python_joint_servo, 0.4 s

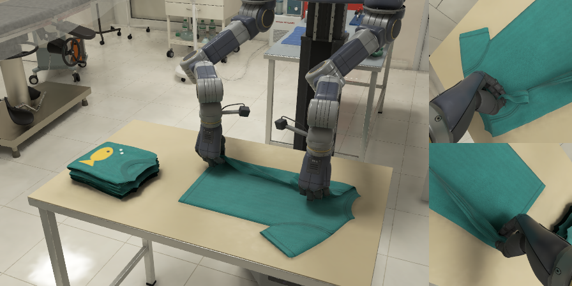R joints 22 67 -68 57 60 -97 29, 536 -155 32, -65 0 -76, 76 0 -65, 0, tips 14 41 123, 21 54 125, 4 54 124, -13 49 122, -28 51 109. L joints -20 71 56 34 -51 -91 -8, 605 134 36, -59 -1 -81, -81 1 59, 0, tips 16 -42 122, 22 -57 125, 4 -56 124, -12 -53 122, -28 -55 110. Torso joints 517. Base. Camera 1663 326 729, -81 -36 -47, -40 92 -1
right.servo_j([0.380, 1.171, -1.187, 0.986, 1.053, -1.693, 0.510])
right.gripper.move(0.000)
right.move_thumb(0.014, 0.041, 0.123)
right.move_index(0.021, 0.054, 0.125)
right.move_middle(0.004, 0.054, 0.124)
right.move_ring(-0.013, 0.049, 0.122)
right.move_little(-0.028, 0.051, 0.109)
left.servo_j([-0.355, 1.242, 0.971, 0.599, -0.884, -1.592, -0.132])
left.gripper.move(0.000)
left.move_thumb(0.016, -0.042, 0.122)
left.move_index(0.022, -0.057, 0.125)
left.move_middle(0.004, -0.056, 0.124)
left.move_ring(-0.012, -0.053, 0.122)
left.move_little(-0.028, -0.055, 0.110)
torso.move(0.517)
base.move(0.000, 0.000, 0.000)

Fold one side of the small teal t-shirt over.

right.servo_j([0.457, 1.128, -1.209, 1.155, 0.964, -1.618, 0.578])
right.gripper.move(0.015)
right.move_thumb(0.015, 0.030, 0.124)
right.move_index(0.021, 0.064, 0.125)
right.move_middle(0.004, 0.064, 0.125)
right.move_ring(-0.012, 0.060, 0.122)
right.move_little(-0.028, 0.064, 0.110)
left.servo_j([-0.440, 1.173, 0.979, 0.792, -0.837, -1.533, -0.197])
left.gripper.move(0.018)
left.move_thumb(0.015, -0.028, 0.124)
left.move_index(0.021, -0.065, 0.126)
left.move_middle(0.004, -0.065, 0.125)
left.move_ring(-0.012, -0.064, 0.122)
left.move_little(-0.028, -0.062, 0.110)
